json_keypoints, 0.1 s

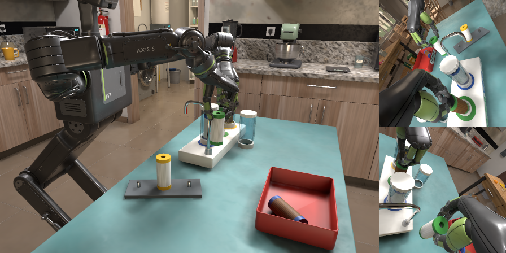R 542 -195 187, -1 -1 -100, 72 69 -1, 30, tips 15 24 124, 24 70 126, 6 69 125, -11 43 56, -22 42 51. L 505 29 163, -1 0 -100, -37 93 0, 6, tips 16 -33 124, 24 -55 125, 6 -54 125, -10 -40 61, -21 -40 55. Base. Camera 684 -932 432, -27 90 -35, 96 29 1
{"right": {"points": [543.4, -193.8, 307.1, 523.9, -212.1, 187.4, 560.2, -177.1, 186.7], "thumb": [15.1, 24.2, 124.4], "index": [24.4, 70.3, 125.5], "middle": [6.5, 69.0, 125.5], "ring": [-10.5, 42.7, 55.8], "little": [-22.0, 41.8, 50.5]}, "left": {"points": [506.1, 28.6, 282.9, 500.3, 40.9, 163.0, 510.0, 16.3, 162.9], "thumb": [15.6, -32.8, 124.1], "index": [23.7, -54.7, 125.3], "middle": [6.2, -53.7, 125.0], "ring": [-10.0, -40.4, 60.8], "little": [-21.0, -40.4, 55.0]}, "base": [0.0, 0.0, 0.000]}

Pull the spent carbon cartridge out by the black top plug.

{"right": {"points": [561.7, -149.3, 324.6, 547.9, -161.7, 204.8, 574.5, -137.8, 204.5], "thumb": [16.1, 37.7, 121.4], "index": [22.6, 62.4, 123.6], "middle": [6.2, 61.9, 123.4], "ring": [-10.7, 43.0, 55.5], "little": [-21.2, 41.0, 51.1]}, "left": {"points": [506.3, 29.0, 315.7, 501.9, 38.1, 195.7, 509.2, 19.5, 195.7], "thumb": [16.4, -45.9, 120.1], "index": [22.1, -48.3, 122.9], "middle": [6.3, -49.0, 123.1], "ring": [-9.9, -41.4, 57.8], "little": [-21.0, -40.4, 53.0]}, "base": [-0.2, -0.1, 0.000]}
